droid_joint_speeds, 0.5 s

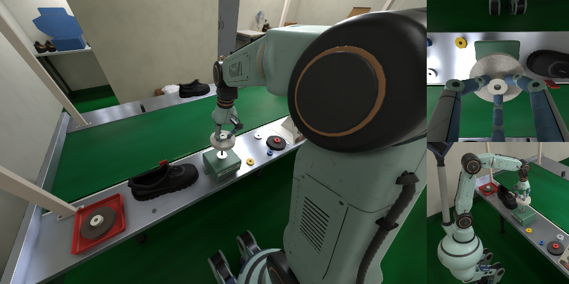R joints 13 3 99 3 66 -72, 415 -86 213, 1 0 -100, 52 86 1, 29, tips 0 -23 145, 19 10 146, -19 12 146. Torso joints 165. Base. Camera 51 169 618, 62 -35 -70, -50 -87 0

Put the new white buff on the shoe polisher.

[-0.01, 0.14, 0.23, 0.01, -0.37, -0.01, 0.90, 0.000, 0.000, 0.000, -0.001, 0.002, 0.001, 0.000, 0.000, 0.000, 0.000, 0.000, 0.000, 0.000]
